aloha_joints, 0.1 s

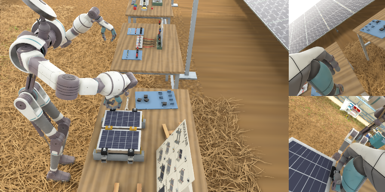R joints 112 49 -108 99 119 -96 -129, 574 -263 114, 1 1 -100, -100 9 0, 1, tips 24 42 134, 27 73 136, 9 55 92. L joints 4 56 49 133 69 -97 14, 445 525 290, 0 1 -100, -100 0 0, 40, tips 21 -28 153, 33 -89 155, 9 -88 155. Torso joints 503. Base. Camera 807 -1739 1232, -1 83 -56, 100 3 2
[0.067, 0.976, 0.853, 2.316, 1.206, -1.688, 0.250, 0.34, 0.021, -0.028, 0.153, 0.033, -0.089, 0.155, 0.009, -0.088, 0.155, 1.957, 0.864, -1.890, 1.726, 2.070, -1.667, -2.251, 0.01, 0.024, 0.042, 0.134, 0.027, 0.073, 0.136, 0.009, 0.055, 0.092, 0.503, 0.000, 0.000, 0.000]

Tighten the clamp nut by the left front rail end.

[0.067, 0.976, 0.851, 2.316, 1.205, -1.687, 0.251, 0.33, 0.021, -0.028, 0.153, 0.033, -0.089, 0.155, 0.009, -0.088, 0.155, 1.948, 0.888, -1.884, 1.719, 2.101, -1.612, -2.134, 0.00, 0.025, 0.044, 0.132, 0.027, 0.070, 0.134, 0.009, 0.055, 0.092, 0.504, 0.000, 0.000, 0.000]
